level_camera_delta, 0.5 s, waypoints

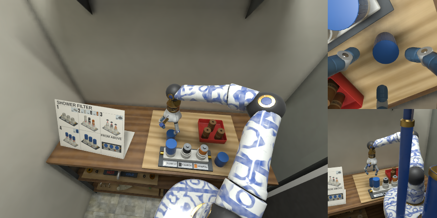R 43 655 470, -1 100 -1, -40 1 91, 69, tips 0 -43 147, 37 21 146, -37 21 147. Base. Head 5 47. Camera 820, 0 73 68, 100 0 0

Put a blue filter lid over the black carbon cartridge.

R500543513501409500501t500500500i500501500m501500500
